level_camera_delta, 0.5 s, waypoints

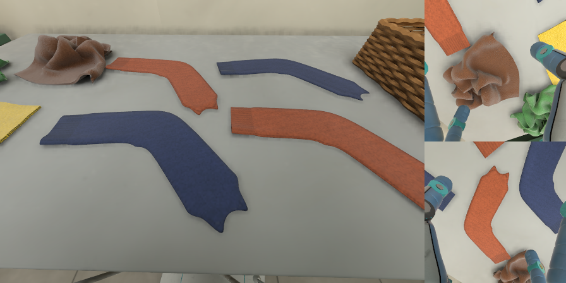R -10 -26 281, 0 100 0, -100 0 -9, 112, tips 0 -63 124, 94 0 110, 0 62 125, -94 0 110. L -326 -11 372, 0 100 0, 24 0 -97, 94, tips 0 54 124, 96 0 109, 0 -54 124, -96 0 109. Base. Head 9 52. Camera 222, 0 78 62, 100 0 0

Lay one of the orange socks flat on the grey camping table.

R495529505500491500493t500506500i501500498m500495500r499500498 L507528522499541500494t500497500i500500499m500507499r500500499 B500500500 E501500
